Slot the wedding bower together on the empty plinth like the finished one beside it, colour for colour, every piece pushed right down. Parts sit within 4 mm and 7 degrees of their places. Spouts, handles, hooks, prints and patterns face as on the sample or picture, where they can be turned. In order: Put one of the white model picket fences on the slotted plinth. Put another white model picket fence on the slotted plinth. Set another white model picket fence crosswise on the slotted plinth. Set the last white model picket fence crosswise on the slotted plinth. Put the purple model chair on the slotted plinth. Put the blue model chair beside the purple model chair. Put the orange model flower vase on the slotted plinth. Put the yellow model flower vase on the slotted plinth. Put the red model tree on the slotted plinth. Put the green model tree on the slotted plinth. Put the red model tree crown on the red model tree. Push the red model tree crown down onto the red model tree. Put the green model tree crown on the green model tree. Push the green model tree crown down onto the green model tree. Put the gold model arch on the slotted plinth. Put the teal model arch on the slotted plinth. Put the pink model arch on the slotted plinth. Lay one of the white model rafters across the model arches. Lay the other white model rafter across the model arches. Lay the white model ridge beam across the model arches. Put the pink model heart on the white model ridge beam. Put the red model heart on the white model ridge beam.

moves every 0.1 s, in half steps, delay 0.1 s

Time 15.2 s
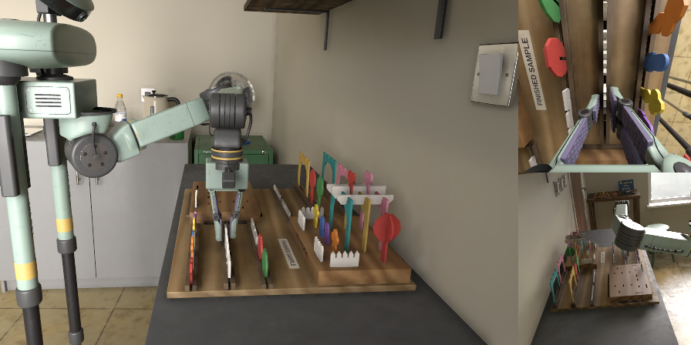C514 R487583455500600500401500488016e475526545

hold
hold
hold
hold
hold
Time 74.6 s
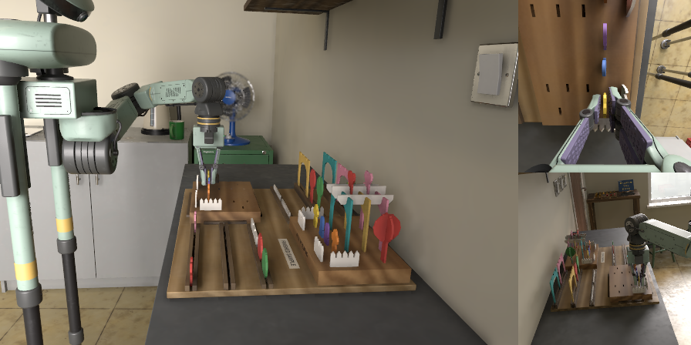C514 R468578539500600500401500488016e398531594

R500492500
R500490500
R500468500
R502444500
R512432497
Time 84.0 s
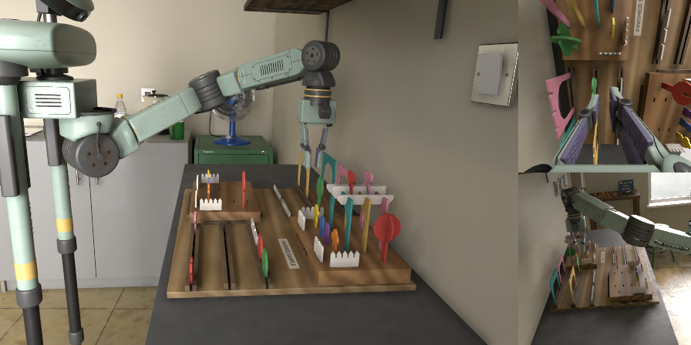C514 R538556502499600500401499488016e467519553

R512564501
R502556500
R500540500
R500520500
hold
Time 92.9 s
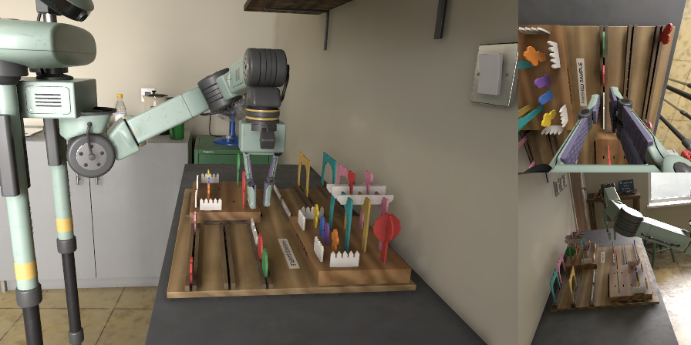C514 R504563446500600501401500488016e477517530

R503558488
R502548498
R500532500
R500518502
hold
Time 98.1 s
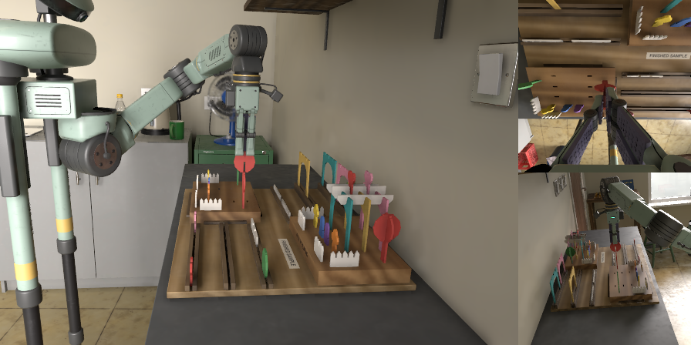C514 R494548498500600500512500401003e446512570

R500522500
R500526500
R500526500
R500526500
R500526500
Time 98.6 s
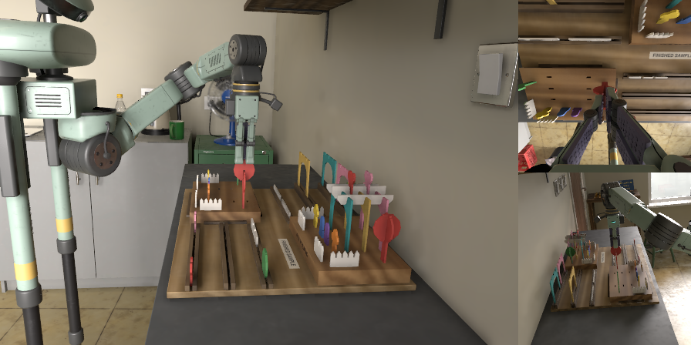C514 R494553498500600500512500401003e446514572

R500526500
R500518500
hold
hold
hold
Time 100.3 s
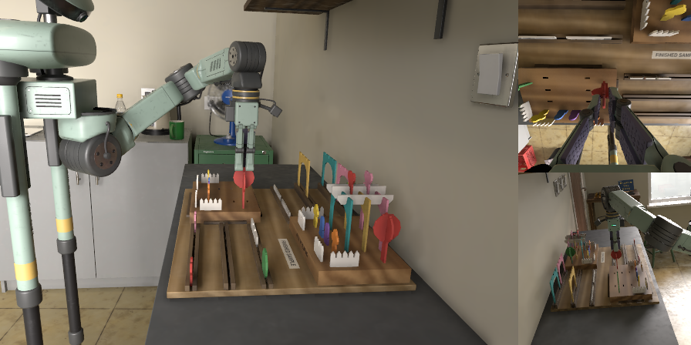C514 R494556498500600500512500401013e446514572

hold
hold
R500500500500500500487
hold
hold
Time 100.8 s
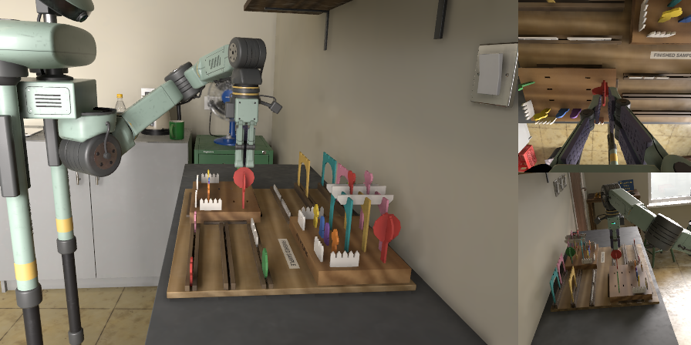C514 R494554498500600500512500401008e446514572

hold
hold
hold
R500502500
R500504500
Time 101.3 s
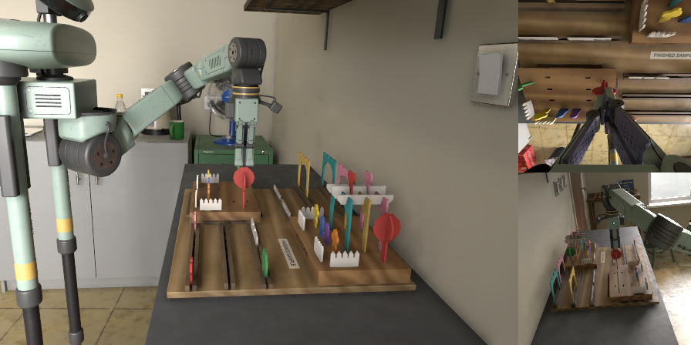C514 R494554498500600500512500401000e446514572

R502510500
R502518500
R500522500
R500522500
R500520500
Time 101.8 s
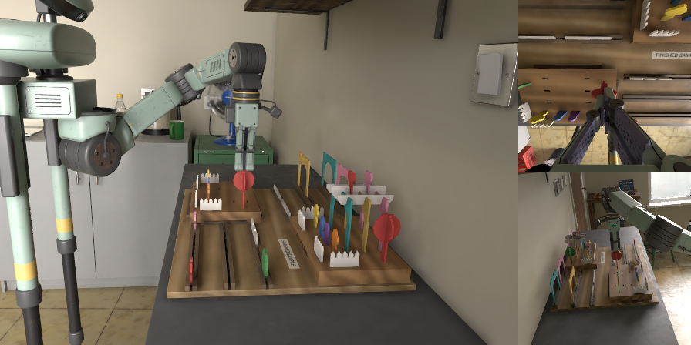C514 R494558498500600500512500401000e446515572

R500514502
R500512502
R500506502
R500502500
hold
hold
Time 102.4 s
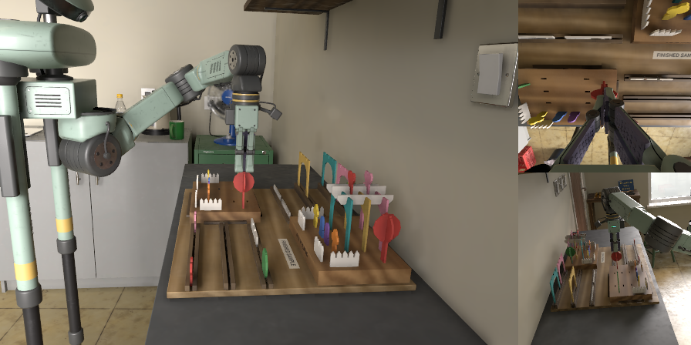C514 R494558498500600500512500401000e446515572

R501488490500500500516
R504474474500504500500
R510478441500522500500
R516494413500542500500e568504441
R517510403500554500500
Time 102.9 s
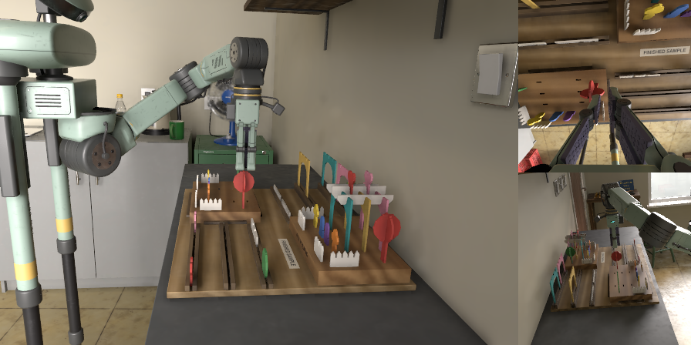C514 R496554489500600500501500400016e451513568

R518518405500562500500
R514520413500564500500
R514520419498566498500
R515518423498564498500
R513518425498564500500
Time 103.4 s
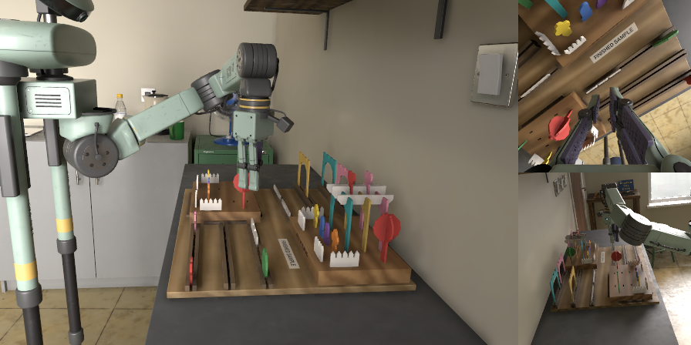C514 R500559463500600500442500419016e471519546

R513518423500564500500
R514520419500566498500
R514520415498564498500
R514524411498564500500
R516530409500556500500
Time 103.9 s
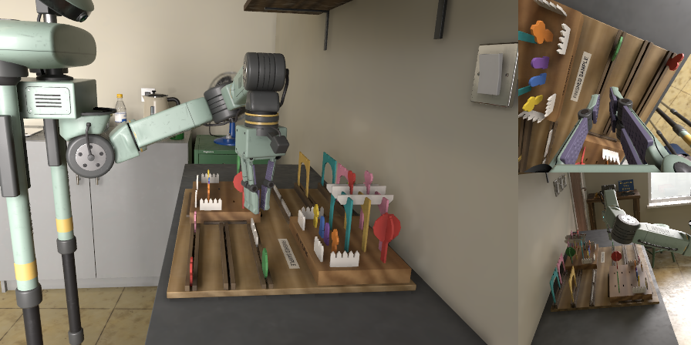C514 R504564443500600500408500460016e480524530

R516534411500546498500
R513538427498528498500
R510540447498512498500
R506540472
R501534490
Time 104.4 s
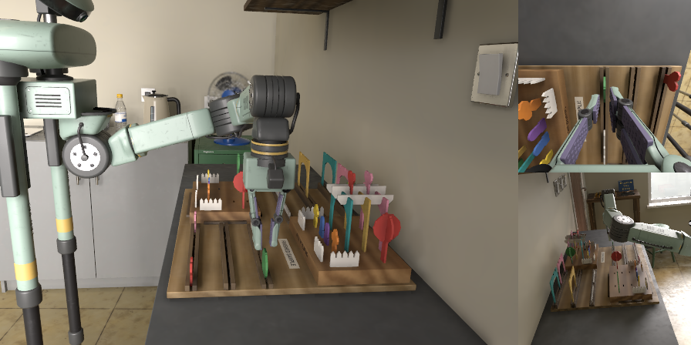C514 R507574424500600500401500488016e485530511

R500518500
hold
hold
R500500500
R500500500500500500484
hold
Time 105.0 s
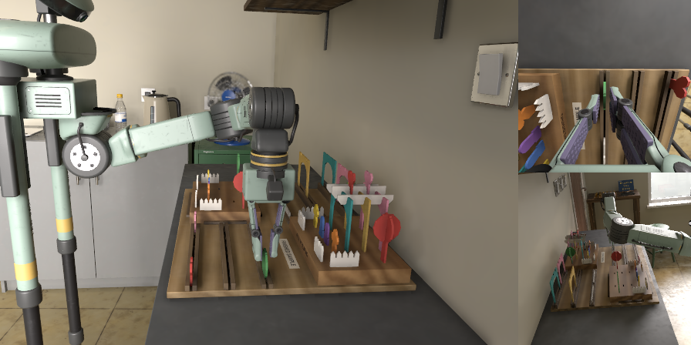C514 R507577424500600500401500488016e486532510

hold
hold
hold
hold
hold
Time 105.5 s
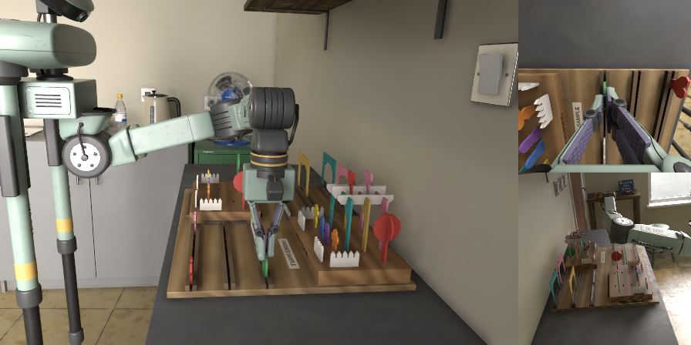C514 R507577424500600500401500488003e486532510

hold
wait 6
R500494500
R500474502
R501454508
R496446536500496500500
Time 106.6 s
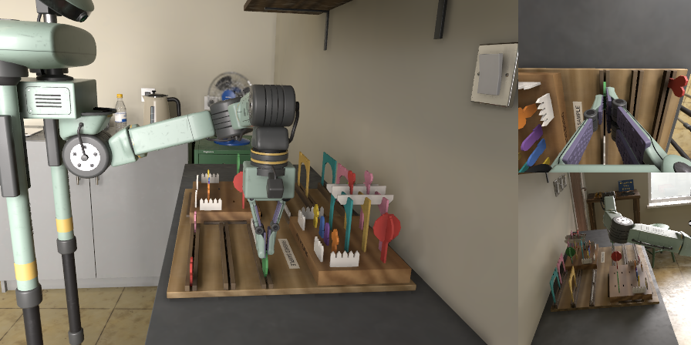C514 R507575424500600500401500488003e485531510

R495448569500492500500
R497458596500482500500e486486585
R500468612500470502500
R504474622500462502500
R507476626502456502500
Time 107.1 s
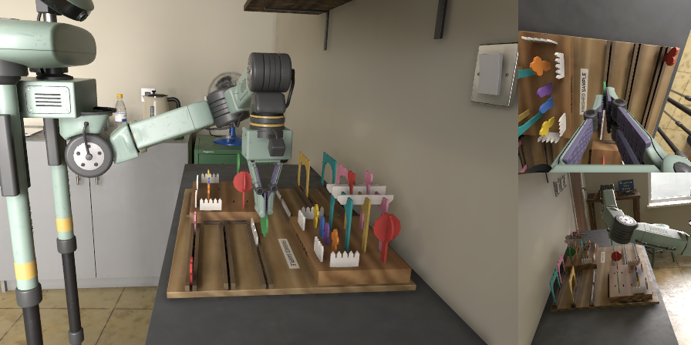C514 R506563443501600499403501475003e481526527

R508476622502450502500
R512478621502446502500
R512478623500444500500
R511476628500442500500
R506476622502442502500
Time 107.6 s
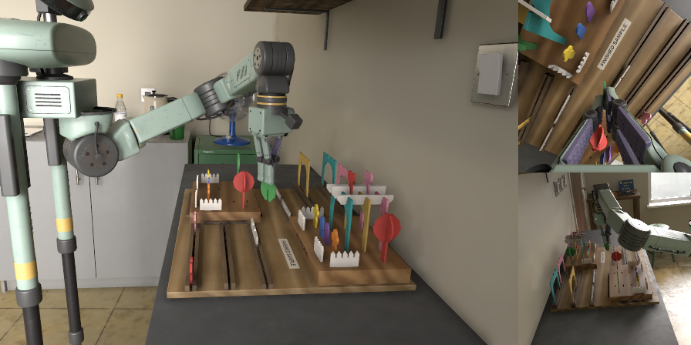C514 R509557477501600500425500434003e469522554

R502476624502440502500
R497478625502442500500e430494567
R488476623500444500500
R478478620500448500500
R468476616502452502500
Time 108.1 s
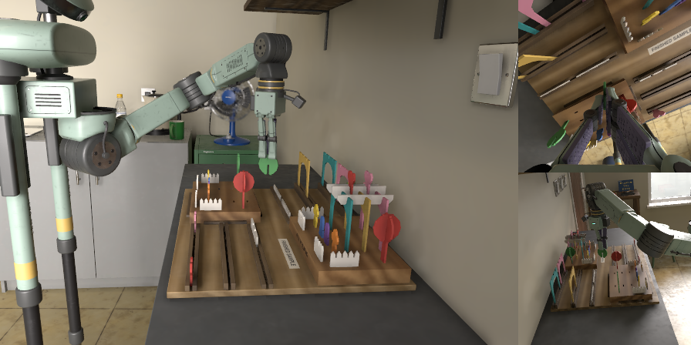C514 R508550510500600499469500405003e450520572

R458478613502456502500
R453480601500462500500
R450484588500470500500
R449488574502478502500
R456496557502488502500e437496518
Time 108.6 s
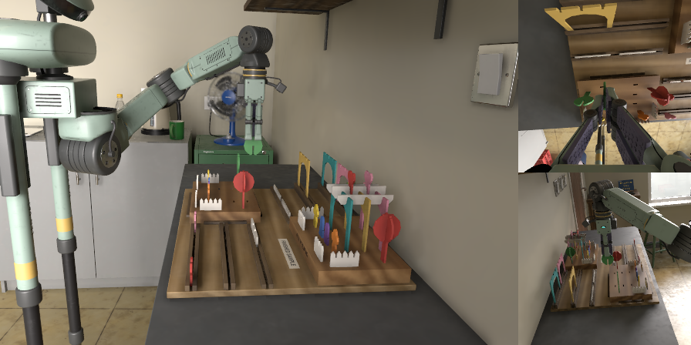C514 R497545538501600499507499400003e427519585

R463502543e439488510
R474506528e454492507
R481510517e472500506
R493508509
R498504502
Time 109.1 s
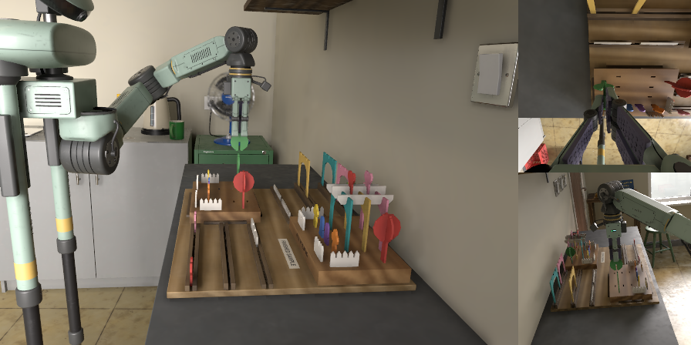C514 R488545549500600500512500401003e414518588

hold
hold
R502506500
R502512500
R502514500
R500512500
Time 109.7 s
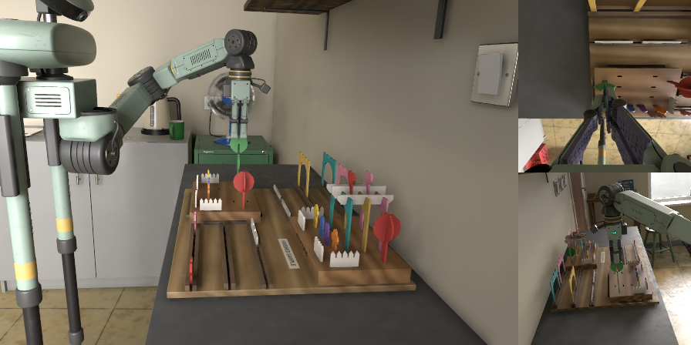C514 R488547549500600500512500401003e414518588

R500516500
R500520500
R500522500
R500526500
R500526500
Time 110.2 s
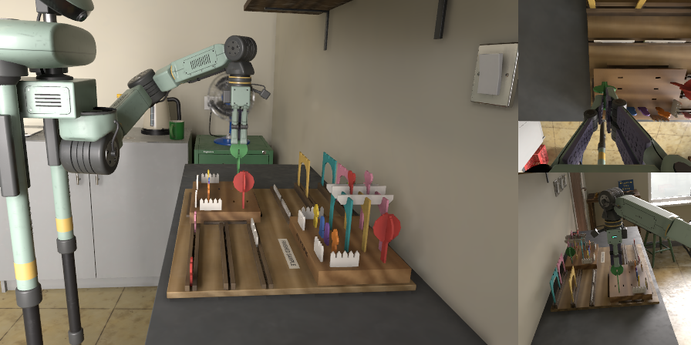C514 R488551549500600500512500401003e413520589

R500526500
R500526500
R500524500
R500516500
R500508500
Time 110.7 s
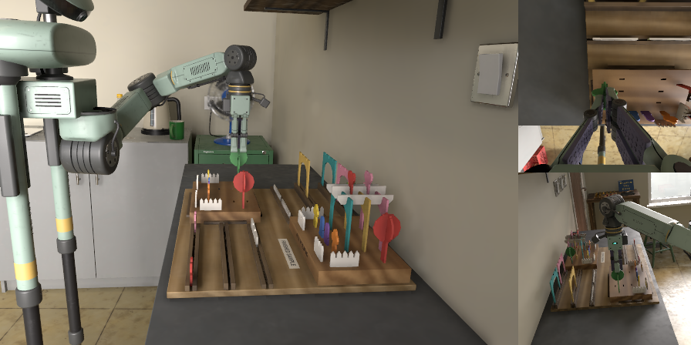C514 R488557549500600500512500401003e413523591

hold
hold
R502502500500500500510
R502502500500500500507
hold
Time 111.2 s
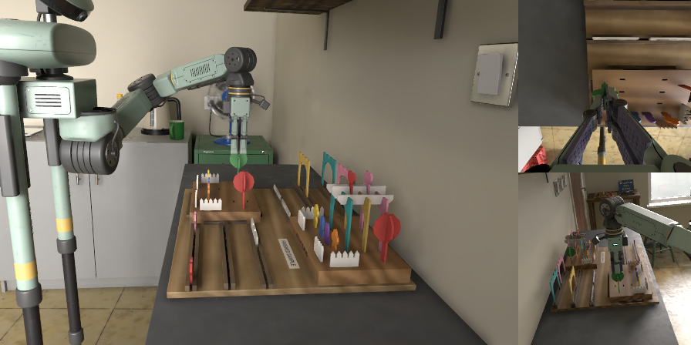C514 R488558549500600500512500401008e413524591

R500500500
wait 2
R500498500
hold
R500496500
R500486500
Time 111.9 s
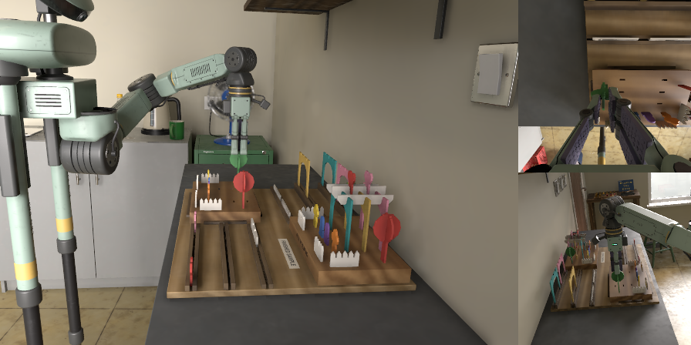C514 R488558549500600500512500401013e413524591

R500478500
R500484500
hold
hold
R500500500500500500487
hold
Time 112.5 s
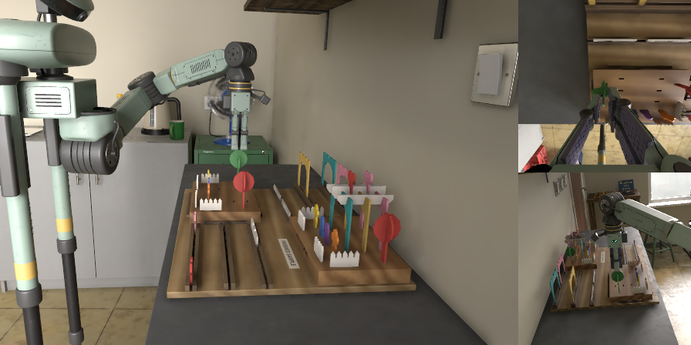C514 R488554549500600500512500401013e413522590

hold
hold
hold
hold
R500502500
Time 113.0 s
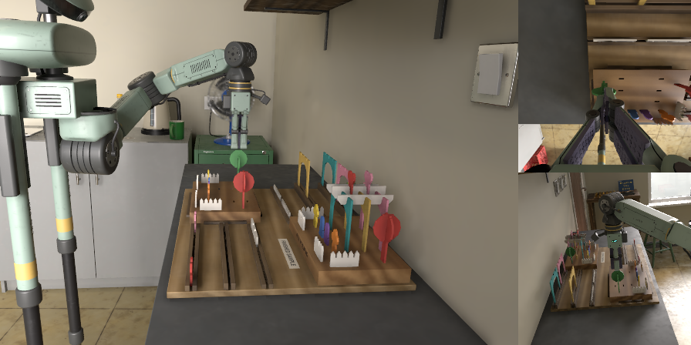C514 R488554549500600500512500401000e413522590

R500504500
R500506500
R500514500
R500520500
R500522500
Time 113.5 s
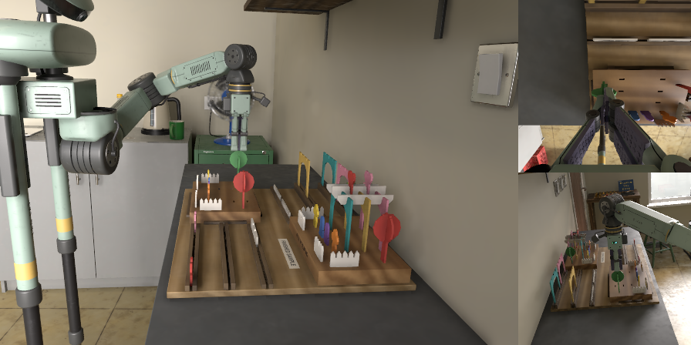C514 R488556549500600500512500401000e413523590

R500522500
R500516500
R500514500
R502508500
R502504500
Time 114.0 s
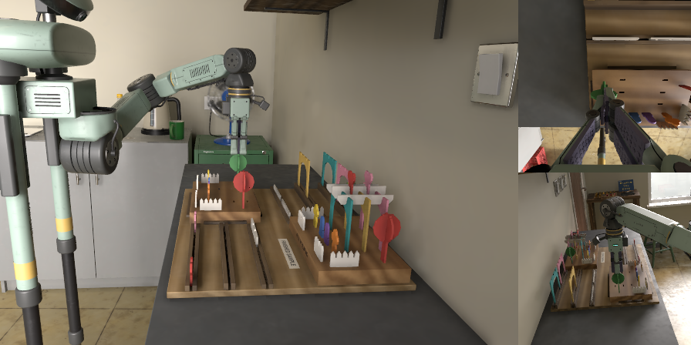C514 R488558549501600500512500401000e412524591

R500502500
R500502500
hold
hold
R514488501500504500516
R530476500500510500500
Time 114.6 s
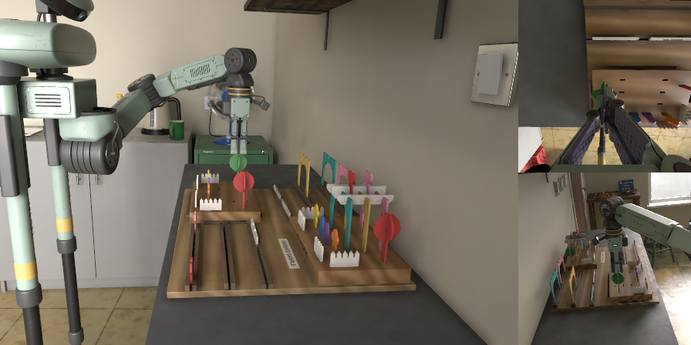C514 R488558549500600500512500401000e413524591

R550474499500530500500
R562482500500550500500
R564490500500562500500e553490480
R558494498500564500500e547488479
R552496498500564498500e545504485
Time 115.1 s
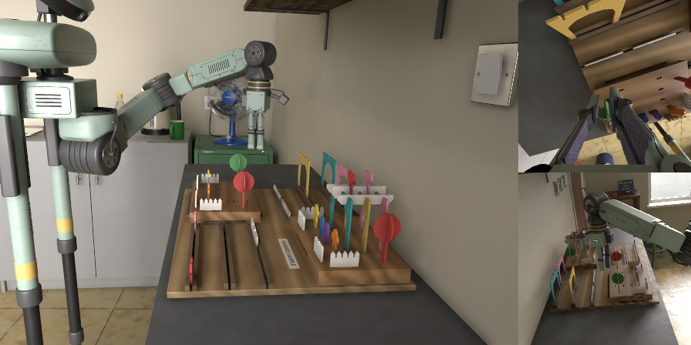C514 R503553549499600500473500404016e425522587

R550500499500564498500
R550500501502564498500e541498481
R548498499502564498500e533486478
R550498499500564498500e537492477
R550500501500562500500e545508479
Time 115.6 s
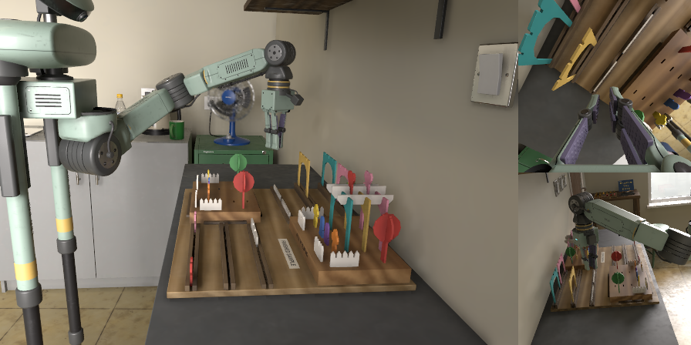C514 R516552548500600500424500435016e437522582

R556502500500564500500
R562504498500562498500
R566512497502552498500
R564520500502536498500
R542536499500520498500
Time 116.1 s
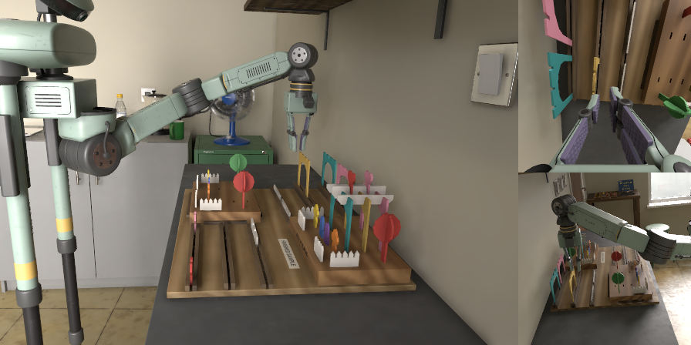C514 R532554548500600500402500483016e450525575

R516548501e502512504
R502546500e489500511
R498534500e491498509
R498520500500500500500
hold
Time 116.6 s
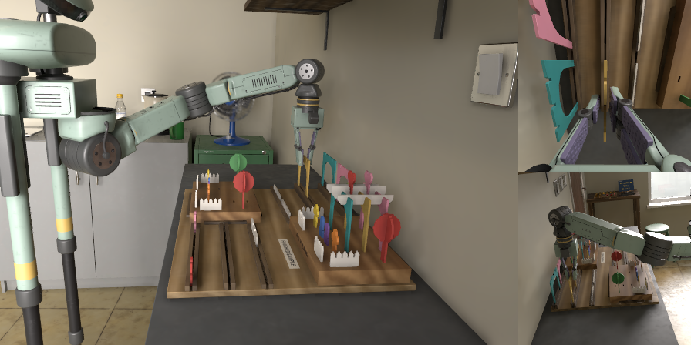C514 R536564548500600500401500488016e453527574

hold
hold
hold
R500500500500500500484
hold
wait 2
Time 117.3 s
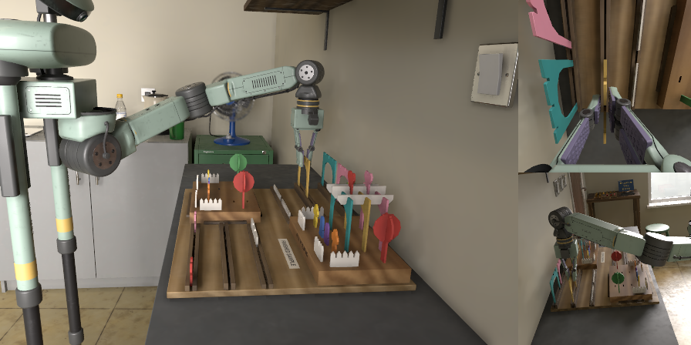C514 R536564548500600500401500488009e453527574

hold
hold
hold
hold
hold
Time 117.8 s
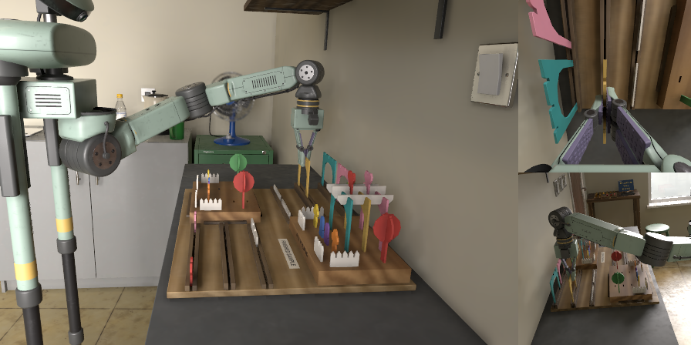C514 R536564548500600500401500488002e453527574

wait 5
R500494500
R500470500
R494446502
R469446516
R438460528
R411480520
